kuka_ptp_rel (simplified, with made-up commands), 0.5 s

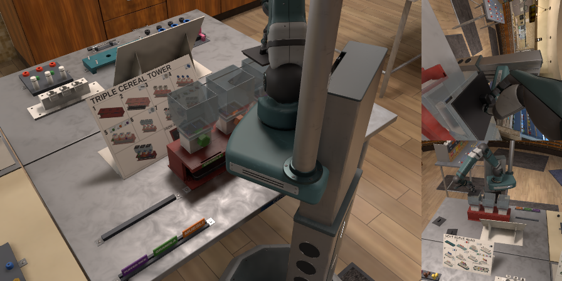R joints 60 26 103 99 129, 254 -278 1159, 22 53 -82, -93 37 -1, 2, tips 15 35 124, 16 59 125, 7 45 63. Torso joints 763. Base. Camera -217 823 1811, 40 -63 -66, -86 -51 -4

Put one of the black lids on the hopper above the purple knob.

PTP_REL {A1 0.50, A2 0.70, A3 0.41, A4 -1.16, A5 -0.63}
GRIP(0.0)
